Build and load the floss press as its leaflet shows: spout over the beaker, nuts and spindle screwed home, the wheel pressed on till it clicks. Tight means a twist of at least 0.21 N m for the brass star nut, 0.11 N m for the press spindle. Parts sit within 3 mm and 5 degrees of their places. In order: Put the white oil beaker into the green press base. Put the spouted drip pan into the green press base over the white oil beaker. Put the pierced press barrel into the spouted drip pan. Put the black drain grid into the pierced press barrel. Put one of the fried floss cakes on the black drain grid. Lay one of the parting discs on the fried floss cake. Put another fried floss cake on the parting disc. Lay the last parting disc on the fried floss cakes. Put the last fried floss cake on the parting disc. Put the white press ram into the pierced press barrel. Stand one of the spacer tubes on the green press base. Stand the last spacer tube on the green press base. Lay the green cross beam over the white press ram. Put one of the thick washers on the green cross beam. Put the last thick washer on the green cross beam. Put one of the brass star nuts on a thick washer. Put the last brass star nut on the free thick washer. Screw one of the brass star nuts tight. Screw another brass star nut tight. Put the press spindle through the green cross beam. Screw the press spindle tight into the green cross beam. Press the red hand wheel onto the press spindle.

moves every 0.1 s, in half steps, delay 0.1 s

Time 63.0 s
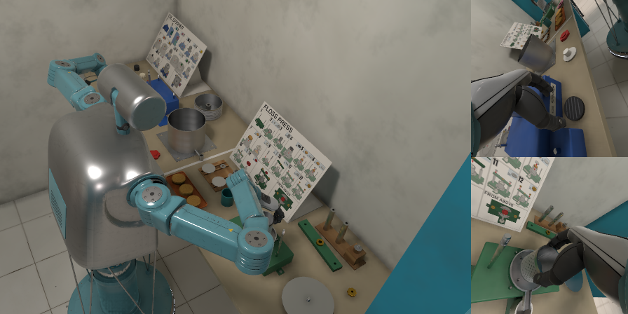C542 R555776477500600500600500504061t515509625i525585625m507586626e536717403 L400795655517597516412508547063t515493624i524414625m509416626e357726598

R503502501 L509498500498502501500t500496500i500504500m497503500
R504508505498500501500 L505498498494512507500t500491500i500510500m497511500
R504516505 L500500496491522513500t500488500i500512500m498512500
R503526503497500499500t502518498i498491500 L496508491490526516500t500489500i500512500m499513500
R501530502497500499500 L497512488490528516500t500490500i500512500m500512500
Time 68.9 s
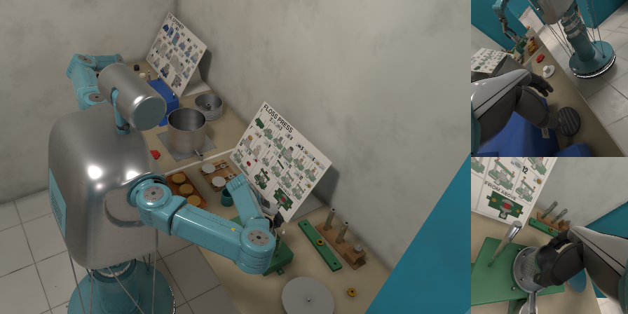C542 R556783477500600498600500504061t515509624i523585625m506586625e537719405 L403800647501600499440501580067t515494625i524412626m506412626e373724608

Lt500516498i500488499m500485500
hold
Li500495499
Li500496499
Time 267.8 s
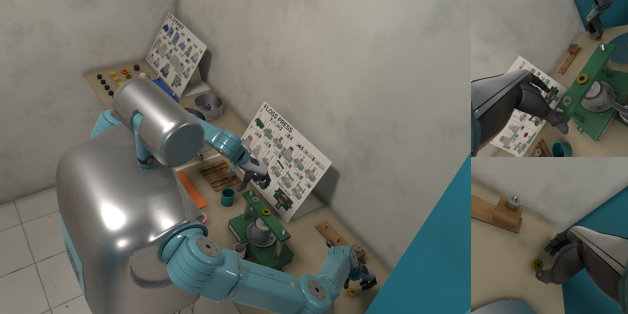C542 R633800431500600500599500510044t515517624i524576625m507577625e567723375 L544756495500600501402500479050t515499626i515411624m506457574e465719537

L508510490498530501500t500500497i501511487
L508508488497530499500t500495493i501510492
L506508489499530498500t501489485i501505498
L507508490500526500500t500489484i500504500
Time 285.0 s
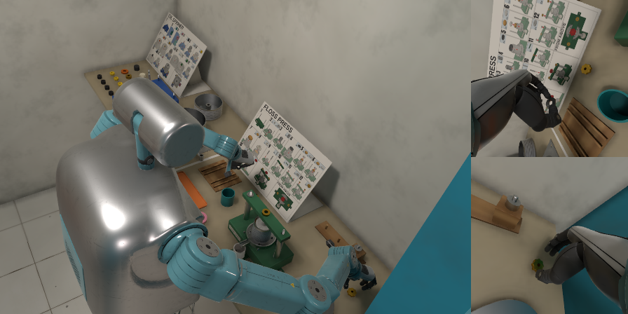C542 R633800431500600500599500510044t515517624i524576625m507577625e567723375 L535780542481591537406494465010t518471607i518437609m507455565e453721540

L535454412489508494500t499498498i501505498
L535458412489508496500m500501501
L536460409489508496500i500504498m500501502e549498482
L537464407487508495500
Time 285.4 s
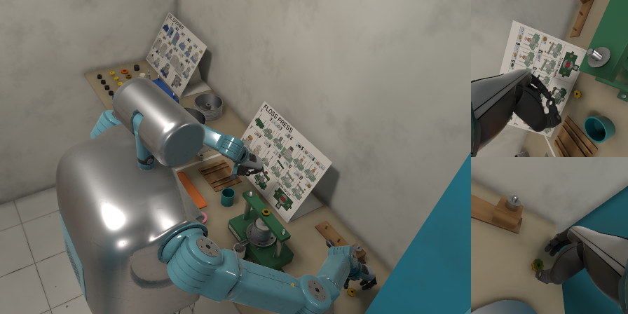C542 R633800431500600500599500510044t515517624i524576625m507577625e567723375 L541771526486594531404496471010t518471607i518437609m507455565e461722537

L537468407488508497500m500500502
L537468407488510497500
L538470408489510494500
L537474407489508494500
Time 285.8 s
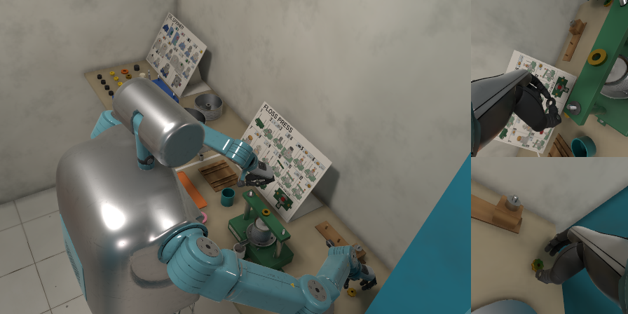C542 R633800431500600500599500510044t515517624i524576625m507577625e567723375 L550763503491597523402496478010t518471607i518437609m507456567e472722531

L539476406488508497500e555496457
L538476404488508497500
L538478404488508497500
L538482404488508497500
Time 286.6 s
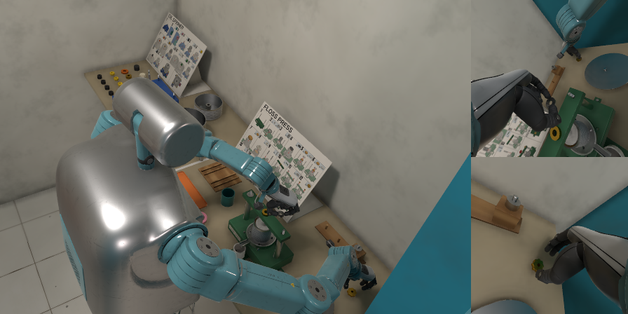C542 R633800431500600500599500510044t515517624i524576625m507577625e567723375 L566754462498600506400499491010t518471607i518437609m507456568e493722510

L509508476490506498500e502502495
L503508492
hold
hold
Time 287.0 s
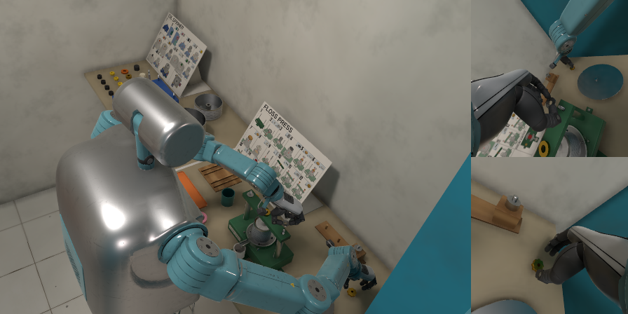C542 R633800431500600500599500510044t515517624i524576625m507577625e567723375 L568755456499600500400499495010t518471607i518437609m507456568e494723507

hold
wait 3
L500502500
L500506500
L500510500
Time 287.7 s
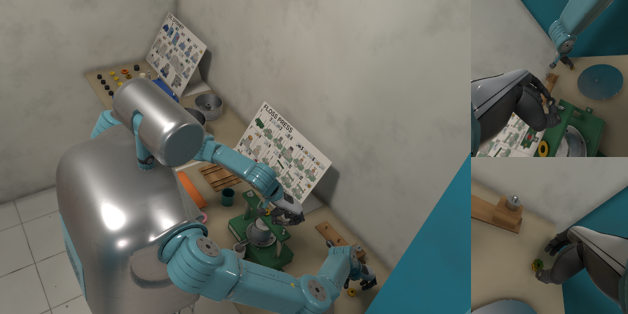C542 R633800431500600500599500510044t515517624i524576625m507577625e567723375 L568756456500600500400500495010t518471607i518437609m507456568e494723507

L499512498
L500512500
L500512500
L500512500
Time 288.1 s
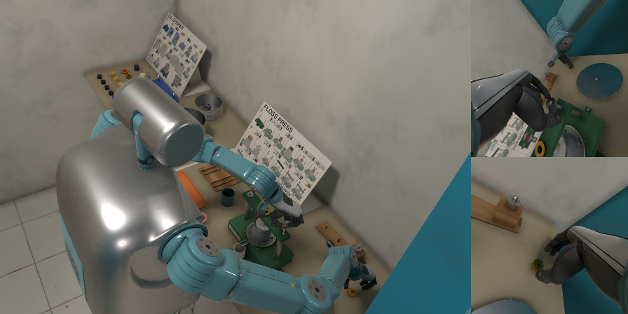C542 R633800431500600500599500510044t515517624i524576625m507577625e567723375 L568758456500600500400500495010t518471607i518437609m507456568e494724507

L500510500
L500510500
L500512500
L500512500
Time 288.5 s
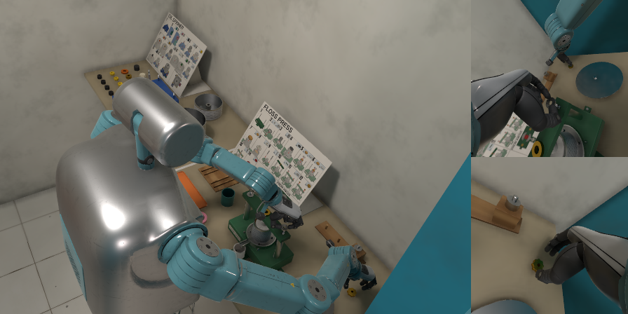C542 R633800431500600500599500510044t515517624i524576625m507577625e567723375 L568761456500600500400500495010t518471607i518437609m507456568e493725506

L498510501
L498508501
L500506500
hold
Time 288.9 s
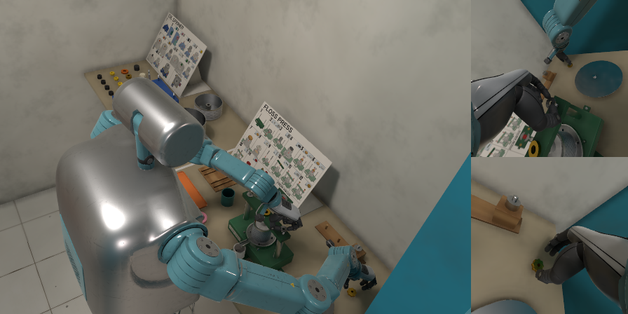C542 R633800431500600500599500510044t515517624i524576625m507577625e567723375 L568763456500600500400500495010t518471607i518437609m507456568e493726506

L500504500
L500504500
L500504500
L500504500
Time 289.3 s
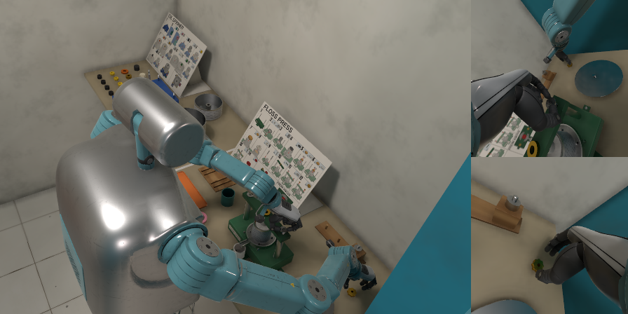C542 R633800431500600500599500510044t515517624i524576625m507577625e567723375 L568764456500600500400500495010t518471607i518437609m507456568e492726506

L500506500
L500510500
L500512500t499499499i501504499
L500510500
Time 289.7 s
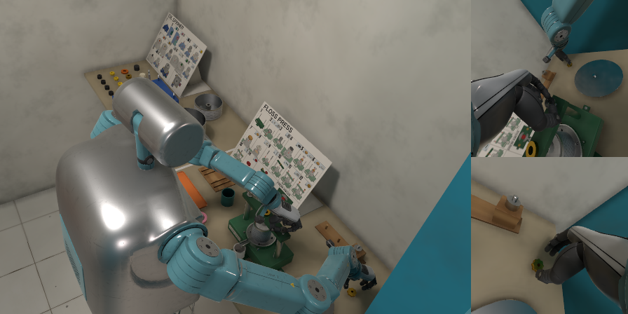C542 R633800431500600500599500510044t515517624i524576625m507577625e567723375 L568765456500600500400500495008t518471607i518438607m507456568e492727506

L498508501
L500504500t501498499
L500502500i500502500
Lt500496501i500504501m500500507
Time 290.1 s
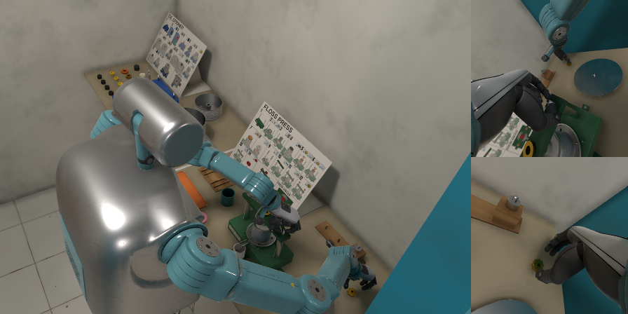C542 R633800431500600500599500510044t515517624i524576625m507577625e567723375 L568766456500600500400500495005t517469605i519442607m507456568e492728506

Lt500496501i500504501
Lt500496501i500499500
L500500500t500496500
Lt500500499i500503498
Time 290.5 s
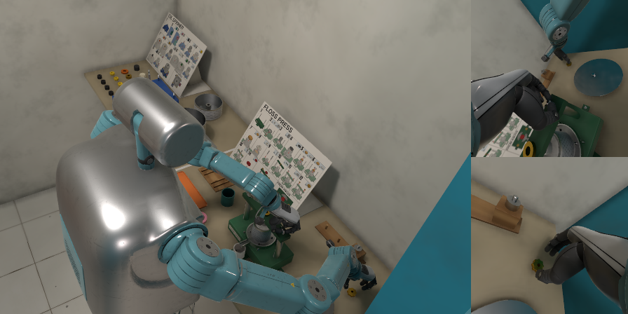C542 R633800431500600500599500510044t515517624i524576625m507577625e567723375 L568766456500600500400500495001t518466607i518443609m507456574e492728506

Lt500499498i501506498m500500497
hold
Lm500500497
Lt500497499m500500497
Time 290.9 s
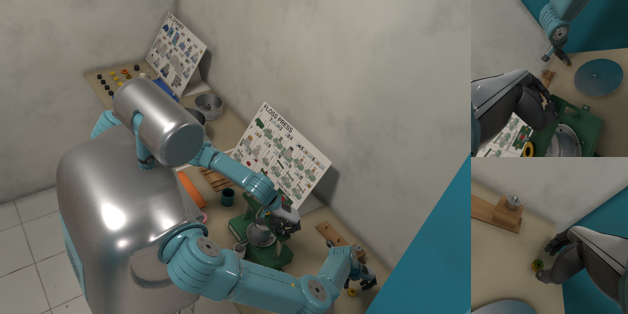C542 R633800431500600500599500510044t515517624i524576625m507577625e567723375 L569766456500600500400500495001t518466606i519444608m507456572e492728506

Lm500500497
Lm500500497
Lm500500497
Lm500500497
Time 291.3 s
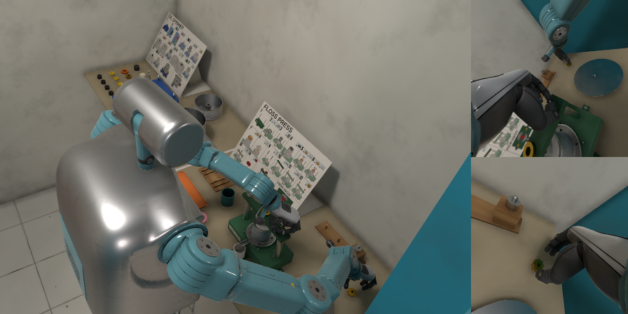C542 R633800431500600500599500510044t515517624i524576625m507577625e567723375 L568766456500600500400500495001t518465606i519444608m507456568e492728506

Lm500500497
hold
Lt500498499
Li500504498
L499500498t500499499i500502499
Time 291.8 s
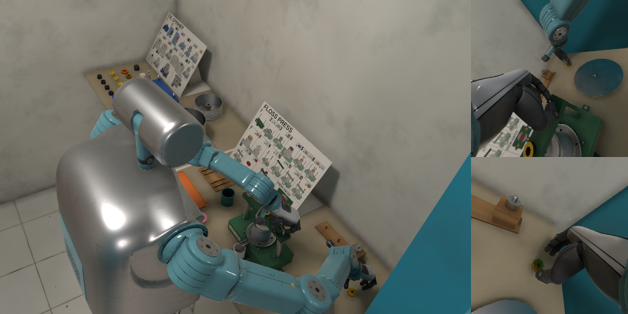C542 R633800431500600500599500510044t515517624i524576625m507577625e567723375 L568766456500600500400500495001t518465606i519444608m507456565e492728506

L501500497t500501500i500499500
L503500497
L504500498t500502500i500498500
L504500498t500503500i500497500
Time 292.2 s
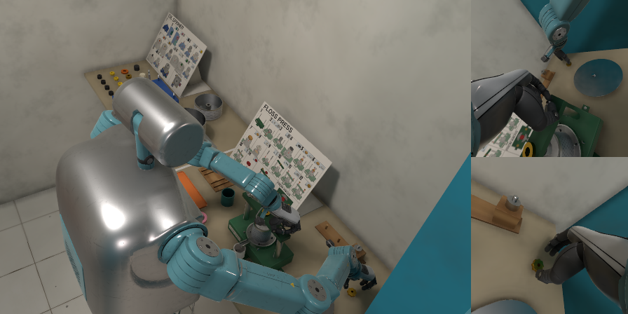C542 R633800431500600500599500510044t515517624i524576625m507577625e567723375 L569766455499600500400500495002t518466606i519443608m507456565e492728505

L502498499499500498500t500505501i500495500m500500501
L500498500499496498500t500505500i499495500m500501505
L499500503500490500500t500501500i499496500m500500506
L498502505500484500500m500500506
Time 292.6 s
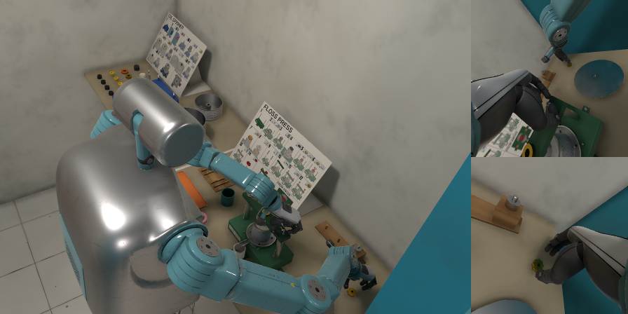C542 R633800431500600500599500510044t515517624i524576625m507577625e567723375 L569766455500600500400500494009t518471607i518438608m507456566e492728505

L498502505500480500500t500498500m499500505
L498500505500478500500
L498500505500476500500
L496500506500476500500
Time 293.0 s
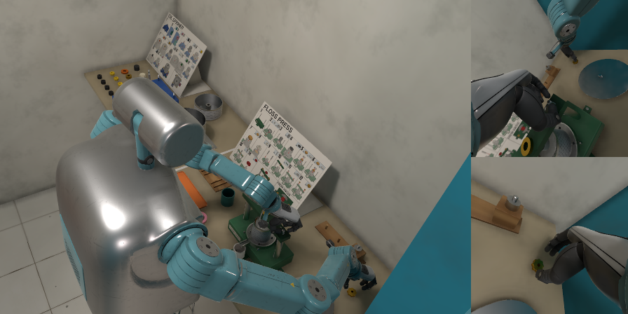C542 R633800431500600500599500510044t515517624i524576625m507577625e567723375 L569766456500600500402500481009t518470606i518436608m506457573e492729503

L496500506500476500500
L496500506500476500500
L496500506502476499500e509492491
L496500506501478502500e514486496
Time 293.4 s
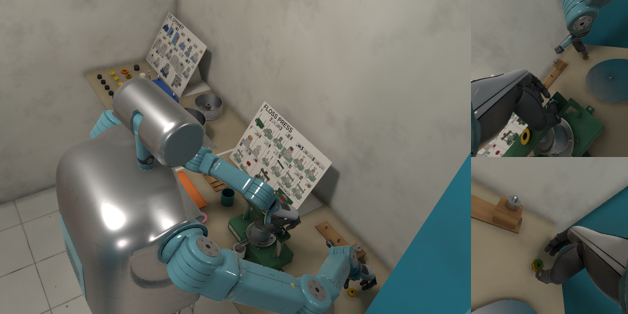C542 R633800431500600500599500510044t515517624i524576625m507577625e567723375 L568766458500600499407500463009t518470606i518436608m506457574e493730500

L498500505501480502500e512486497
L497502503500482500500
L497500503500484500500e508488499
L497500503500490500500
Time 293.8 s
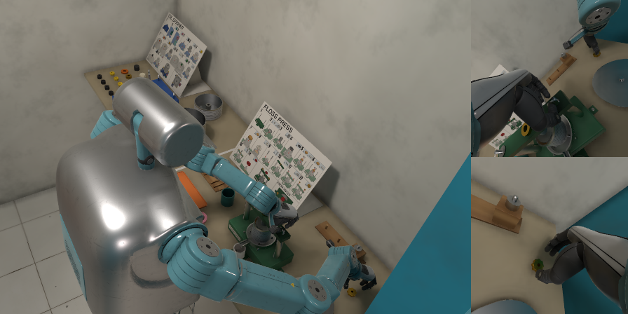C542 R633800431500600500599500510044t515517624i524576625m507577625e567723375 L567766459500600500414500450009t518470606i518436608m506457574e495728499

hold
L500500500
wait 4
L499500498t500496500i501505500
L497500497t500495500e504490505
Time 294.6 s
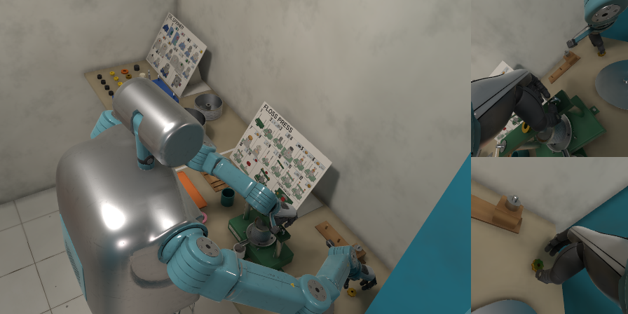C542 R633800431500600500599500510044t515517624i524576625m507577625e567723375 L567766459500600500416500446009t518470606i518436608m506457574e496727499

L497500497i501506500e506486508
L497500497i500506500e506486508
L495500498i500505500e503488507
L495500498t500498500i501506500e503488507
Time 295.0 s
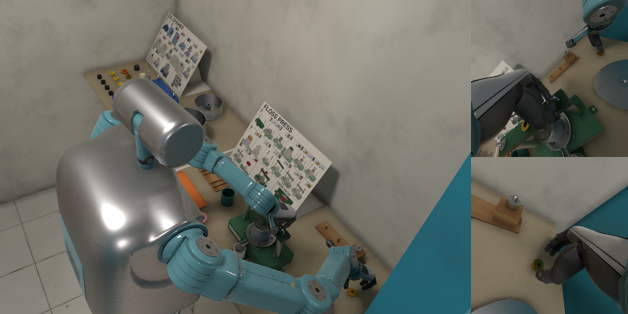C542 R633800431500600500599500510044t515517624i524576625m507577625e567723375 L566766458500600500416500446000t518465606i519444608m506457574e497724500

Lt500498500i501505499e505488506
L497500499t500497500
Lt500496500
Lt500500499i500502499
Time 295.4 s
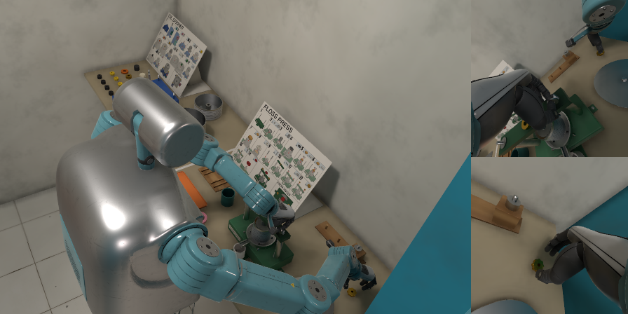C542 R633800431500600500599500510044t515517624i524576625m507577625e567723375 L565766458500600500416500446000t518463607i519448608m506457574e497722502

Li500503498m500500498
Lt500499499i500504498m500500497
Lt500498499m500500497
Lt500497499m500500497
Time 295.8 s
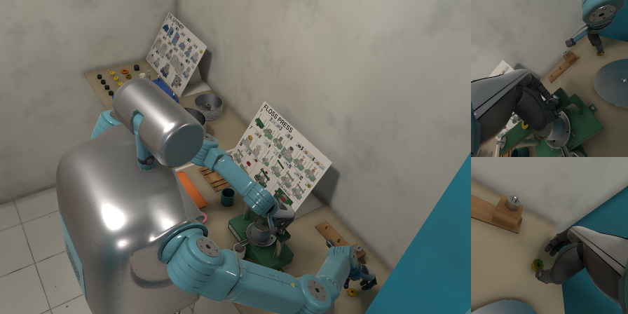C542 R633800431500600500599500510044t515517624i524576625m507577625e567723375 L565766458500600500416500446000t518464606i519449608m506457571e497722502

hold
Lm500499498
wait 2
L500498500
L499496503
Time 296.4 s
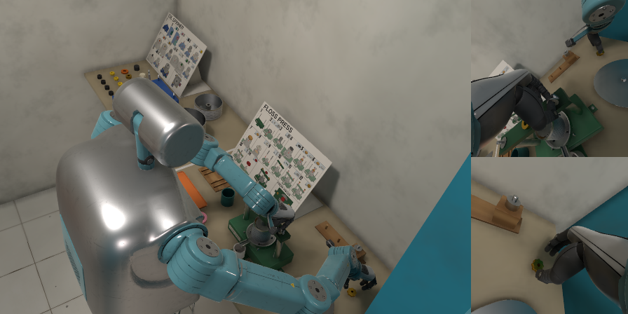C542 R633800431500600500599500510044t515517624i524576625m507577625e567723375 L565766458500600500416500446000t517463606i519449608m506456568e497722502

L496494506
L495496509
L495496513501506502500
L492498517501512502500e492490526
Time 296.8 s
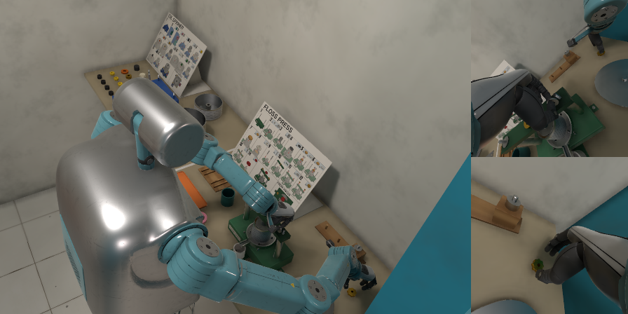C542 R633800431500600500599500510044t515517624i524576625m507577625e567723375 L565765459500600500416500446000t517463606i519449608m506456568e497722503

L493498519500518504500
L493500519499522507500
L495500518499528507500
L497500517499534507500
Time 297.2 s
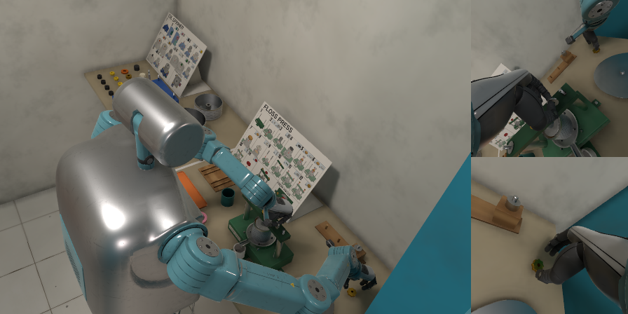C542 R633800431500600500599500510044t515517624i524576625m507577625e567723375 L563765463497600500410497457000t517463606i519449608m506456568e495720509

L496500515500536509500
L497500512501534508500
L498500510501534506500
L498500510500534509500
